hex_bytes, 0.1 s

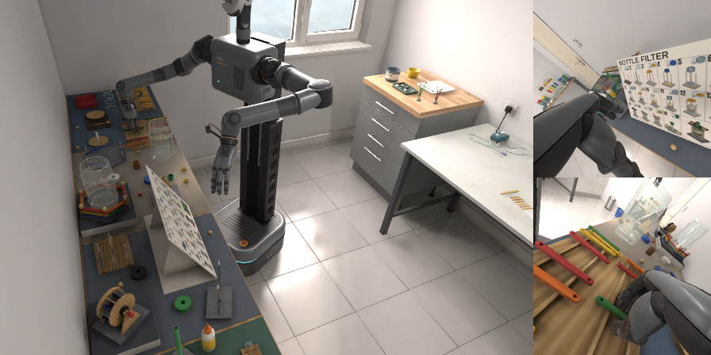R -685 1121 1878, -1 100 0, 39 1 -92, 19, tips 17 29 123, 25 65 124, 6 65 124, -13 40 67. L -121 871 1113, 1 100 0, 16 0 99, 96, tips 17 13 122, 29 -106 123, 6 -107 125, -18 -107 121. Base. Camera 1143, 3 61 80, 100 -6 0

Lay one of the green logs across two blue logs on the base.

800800800800800800E0A800800800800800800800800800800800800800800800800800800000800800800800800800800800800800800800800800800
